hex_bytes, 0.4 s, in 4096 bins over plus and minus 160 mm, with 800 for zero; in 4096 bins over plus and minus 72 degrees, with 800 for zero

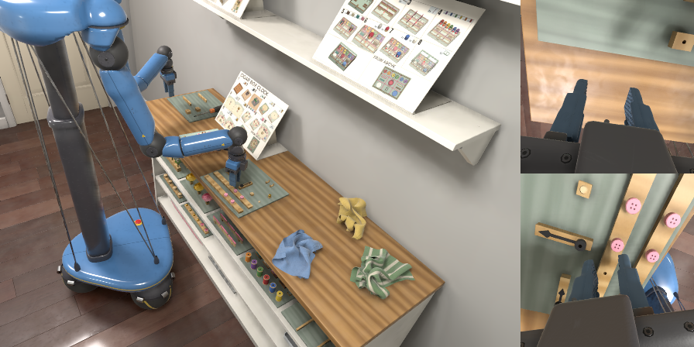R -10 999 1217, 0 100 0, -39 1 -92, 26. L -409 957 1890, 4 100 6, 55 3 -83, 44. Base. Camera 1862, 6 61 79, 100 -10 0

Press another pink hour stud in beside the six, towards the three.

87D89A81D8027FC7EEB9F800800800800800800872800800800
